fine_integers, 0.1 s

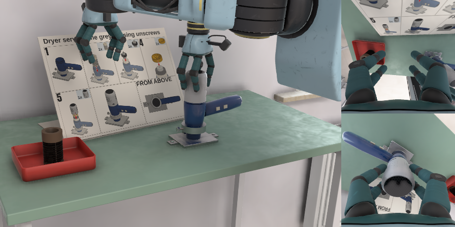R 476 40 163, 0 0 -100, -43 90 0, 44, tips 20 -30 130, 19 30 130, -19 30 130, -19 -30 130. L 593 261 236, 0 0 -100, 0 -100 0, 51, tips 19 34 131, 19 -33 131, -19 -33 131, -19 33 131. Base. Camera -477 777 477, 78 -54 -32, -56 -83 3
47630,4024,16316,-6973,30583,-18,4366,1956,-2967,12978,1857,3019,13042,-1857,3026,13043,-1857,-3013,13044,59316,26087,23616,31406,2,-44,5077,1857,3355,13105,1857,-3342,13083,-1857,-3327,13083,-1857,3344,13103,0,0,0

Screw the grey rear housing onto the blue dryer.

47633,3967,16299,-13530,28316,-4,5215,1905,-3565,12978,1857,3614,13041,-1857,3620,13044,-1857,-3661,13045,59313,26092,23625,31416,3,-59,5054,1893,3378,13108,1857,-3375,13085,-1857,-3361,13085,-1857,3332,13108,-11,4,0
